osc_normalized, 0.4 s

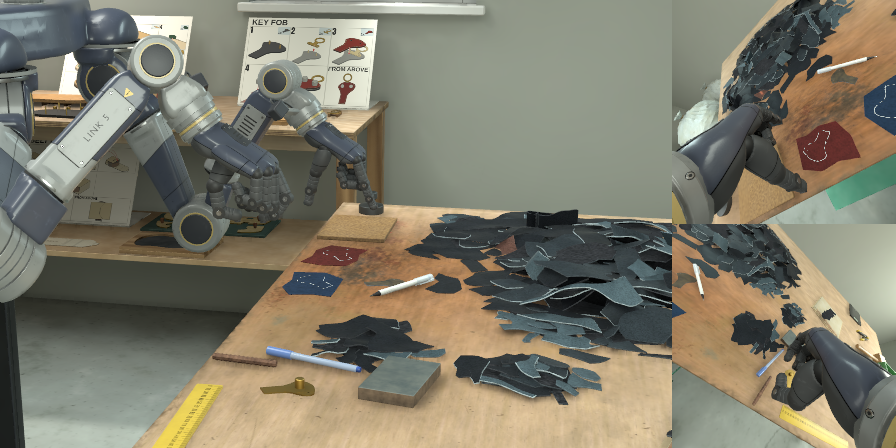R 470 -275 173, 0 0 -100, 100 9 0, 10, tips 18 29 106, 18 65 108, 6 43 74, -10 40 66, -22 39 59. L 493 219 90, 1 0 -100, -100 6 -1, 71, tips 16 12 123, 15 -104 124, 6 -44 75, -10 -40 67, -21 -40 60. Base. Camera 851 -1585 532, -19 95 -25, 98 20 0

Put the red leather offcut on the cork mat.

[0.000, 0.000, 0.000, 0.000, 0.000, 0.000, 0.77, 0.000, 0.000, 0.000, 0.000, 0.000, 0.000, 0.000, 0.000, 0.000, 0.000, 0.000, 0.000, 0.000, 0.000, 0.000, -0.004, -0.023, -0.034, 0.001, 0.002, -0.014, -0.39, 0.001, -0.040, 0.006, 0.001, 0.034, 0.012, 0.000, 0.000, 0.000, 0.000, 0.000, 0.000, 0.000, 0.000, 0.000, 0.000, 0.000, 0.000]
